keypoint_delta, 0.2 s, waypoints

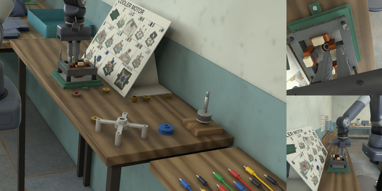R -197 537 1631, 0 100 0, -89 0 -46, 11. Camera 1442, 4 37 93, 99 -10 0

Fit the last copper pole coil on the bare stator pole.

R497500498489500495509500505
